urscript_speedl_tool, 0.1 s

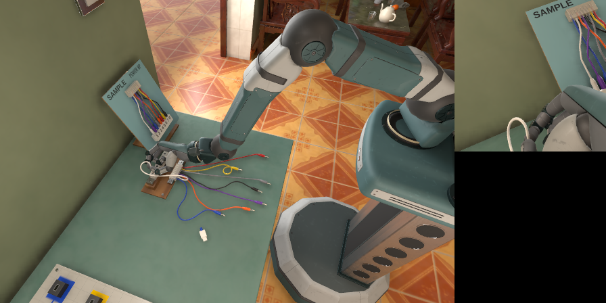R -226 638 437, -70 45 -55, -64 -7 76, 0, tips 18 39 105, 19 52 107, 7 44 65. Base. Camera 704, 1 78 62, 100 -1 0

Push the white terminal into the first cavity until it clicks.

speedl(in_tool([-0.021, -0.003, 0.010, 0.00, 0.00, 0.00]), a=5)
rq_move(255)
set_thumb([0.000, 0.000, 0.000])
set_index([0.000, 0.000, 0.000])
set_middle([0.000, 0.005, -0.016])
set_base([0.000, 0.000, 0.00])
